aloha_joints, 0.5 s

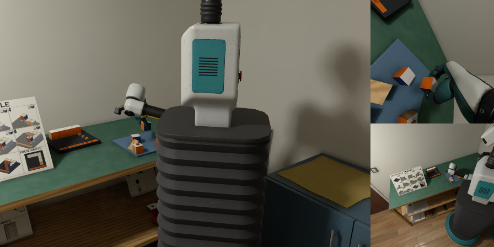R joints -3 18 108 -28 -101 39, 317 -440 89, -38 -28 -88, 60 -80 0, 31, tips 15 23 125, 24 68 125, 7 69 126, -10 40 58, -21 40 53. Torso joints 453. Base. Camera -100 1121 639, 14 -94 -32, -99 -15 1
[-0.048, 0.314, 1.880, -0.482, -1.756, 0.675, 0.32, 0.015, 0.023, 0.125, 0.024, 0.068, 0.125, 0.007, 0.069, 0.126, -0.010, 0.040, 0.058, -0.021, 0.040, 0.053, 0.453, 0.000, 0.000, 0.000]

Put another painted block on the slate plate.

[0.043, 0.436, 1.834, -0.211, -1.435, 0.275, 0.17, 0.017, 0.041, 0.120, 0.023, 0.058, 0.123, 0.006, 0.059, 0.123, -0.010, 0.042, 0.056, -0.022, 0.041, 0.051, 0.453, 0.000, 0.000, -0.001]
